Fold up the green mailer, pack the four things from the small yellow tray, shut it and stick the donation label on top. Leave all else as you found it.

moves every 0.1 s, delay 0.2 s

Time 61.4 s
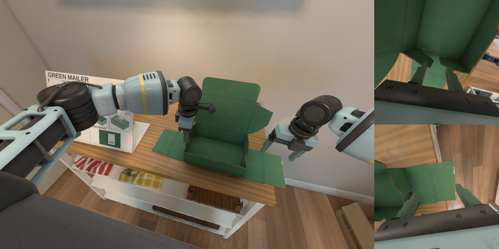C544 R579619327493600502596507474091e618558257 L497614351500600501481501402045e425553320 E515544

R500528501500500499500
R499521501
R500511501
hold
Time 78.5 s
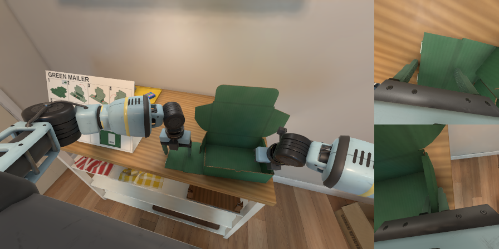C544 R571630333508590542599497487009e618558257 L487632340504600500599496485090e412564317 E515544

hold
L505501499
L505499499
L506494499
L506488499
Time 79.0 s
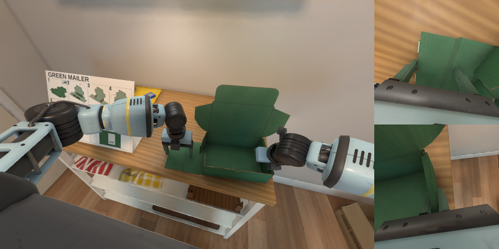C544 R571630333508590542599497487009e618558257 L488631340504600500599496485091e413564317 E515544

L508481499
L511478499
L515474499e507486504
L519473498
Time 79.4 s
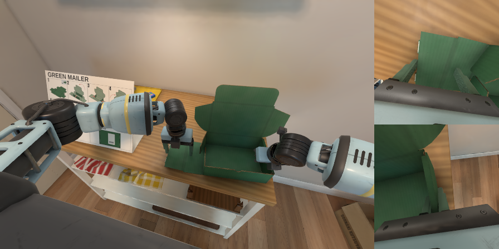C544 R571630333508590542599497487009e618558257 L488626340503600500599496486091e413561317 E515544

L522474498
L524476498
L523480498
L520484498
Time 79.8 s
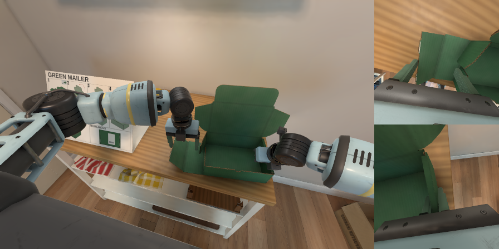C544 R571630333508590542599497487009e618558257 L495615339504600500599496485090e419556319 E515544

L519486498
L516486499500500499493
L499489501
L480492504500500498493
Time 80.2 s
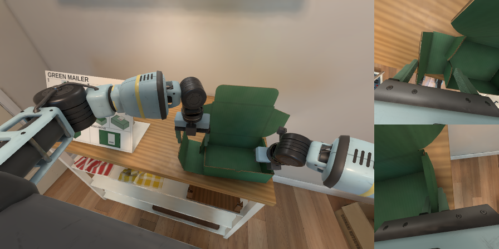C544 R571630333508590542599497487009e618558257 L503607337505600499599495485090e426553320 E515544

L470494505e469495496
L469495505499501499493e469495495
L468499505499501498500e468499493
L466506506499500498493e465503490
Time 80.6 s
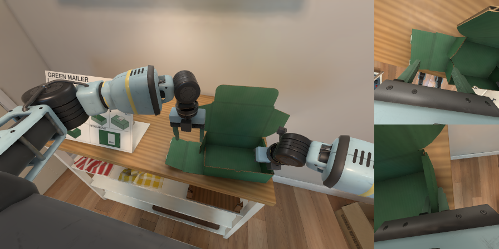C544 R571630333508590542599497487009e618558257 L495604339507600500599493485073e414551319 E515544

L467513506
L471521505500500500493
L474530505
L476536504499500500493
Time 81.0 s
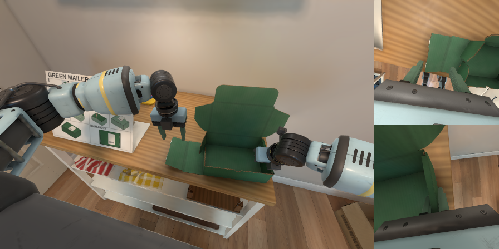C544 R571630333508590542599497487009e618558257 L480607341509600499598491485059e401554315 E515544

L481539503500500501500
L487539503500500502493
L496535501500500503500e504511500
L504529500500500502493
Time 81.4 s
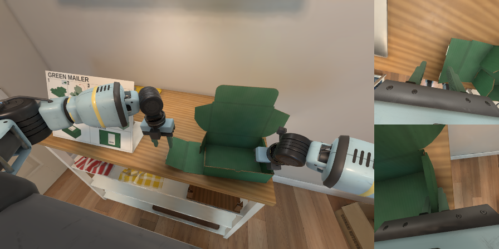C544 R571630333508590542599497487009e618558257 L471623342508600499598492484045e396561311 E515544

L513516500
L517505499500500498493
L516499498499500492500
L512493498498500487493
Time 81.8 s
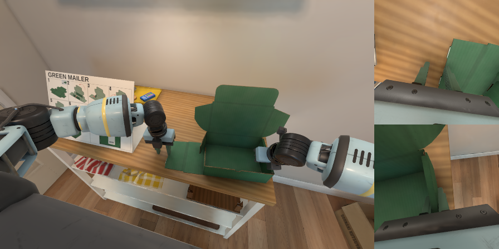C544 R571630333508590542599497487009e618558257 L473632342507600499599493484030e400563313 E515544

L510483499497500484500
L511476500497500482500
L512476500497500481500
L512478499497500482522
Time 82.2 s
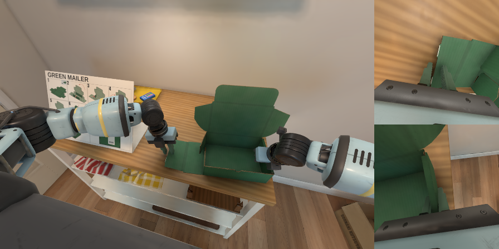C544 R571630333508590542599497487009e618558257 L479626341526596496595473485022e394564309 E515544

L515481499497500483500
L520487498497500484540e495504496
L524496498498499485529e500508498
L526504497498500486500e504514498
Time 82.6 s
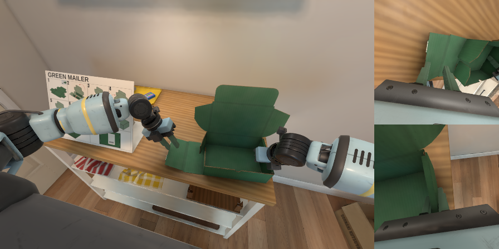C544 R571630333508590542599497487009e618558257 L484617340551586492585448487047e389565306 E515544

L526512497498500486500e507519497
L523517498498500487500
L515518498498500488500
L507514500499500490495
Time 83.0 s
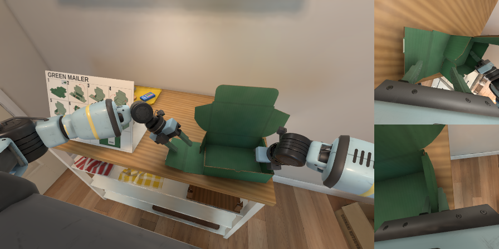C544 R571630333508590542599497487009e618558257 L495620339568573490572431489069e392573305 E515544

L509509499499500495500
L516504498499500499494
L519498497500500502500
L514489499501500505493
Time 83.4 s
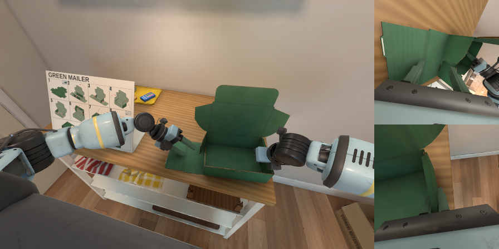C544 R571630333508590542599497487009e618558257 L500624338575565488564424490058e394578305 E515544

L512484499501500508500
L511485500502500510500
L514487500502500511500
L516490499502500512500
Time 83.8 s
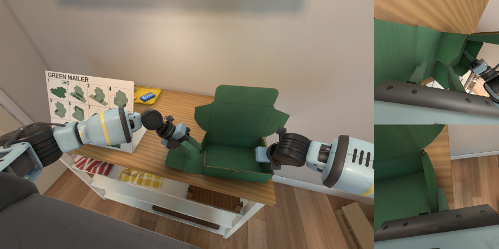C544 R571630333508590542599497487009e618558257 L505619337569572489571430489050e399572309 E515544

L517493499502500513500e527482516
L517496499502500513500e531482515
L516500499502500514500
L513502499502500514500
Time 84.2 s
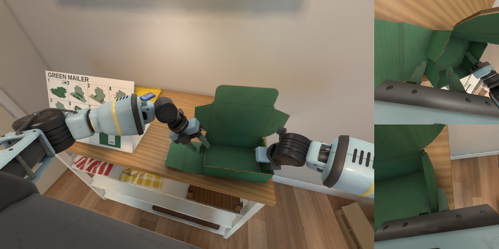C544 R571630333508590542599497487009e618558257 L512614336555583492582445487050e411565316 E515544

L508502499501500509500
L503501501
L500501502500500501500
hold
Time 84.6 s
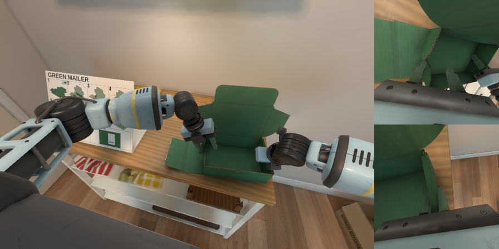C544 R570630333508590542599497487009e618558257 L517615335541591494590459486050e419562318 E515544

hold
L489487503500500503500
L476475505501500507523
L462481508502500512500
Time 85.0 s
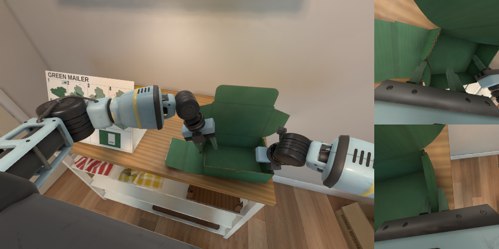C544 R571630333508590542599497487009e618558257 L516614335540592494591460486050e419560319 E515544

L451497510502500516539e483482499
L448510510502500517500e483488498
L452519509502500516500e486496497
L466530505501500512500e492506497
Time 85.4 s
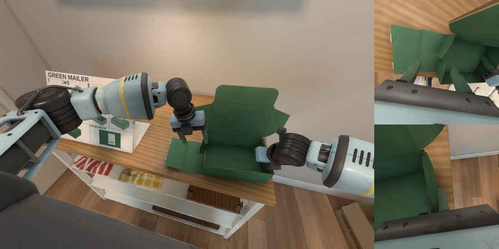C544 R571630333508590542599497487009e618558257 L498608339521598498596479485087e411553318 E515544

L481538501500500508500e498513498
L491540499500500504500e502516498
L497534500e503515498
L500527501e503512499
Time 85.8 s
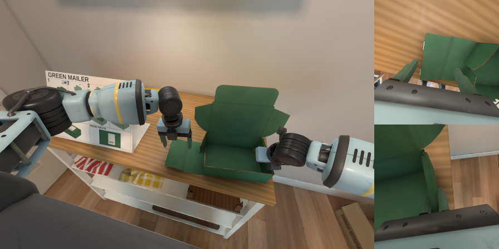C544 R571630333508590542599497487009e618558257 L485622340506600499599494485090e409557317 E515544

L501522501
L501511501
L500507501
hold
